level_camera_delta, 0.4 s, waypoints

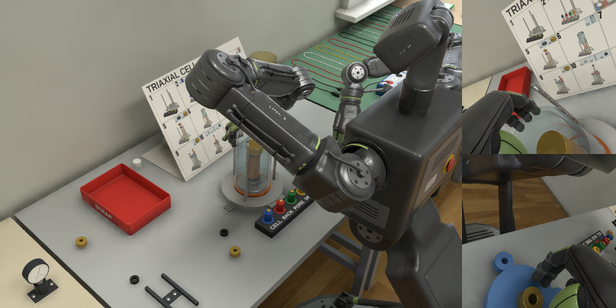R 362 914 1199, 1 100 0, -21 0 -98, 44, tips 15 17 124, 24 76 125, 6 76 125, -10 40 66, -21 39 60. L 63 782 1059, 0 100 0, 97 0 -26, 96, tips 10 12 122, 22 -99 124, 4 -98 124, -13 -90 122, -28 -111 97. Base. Camera 965, 0 62 79, 100 -1 0

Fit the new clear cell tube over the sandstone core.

R500510499500501501501t500500500i500500500m500499500r500500500l500500500 L500508500500500500485t499482503i499507501m500509500r501509500l500500500 B500500500
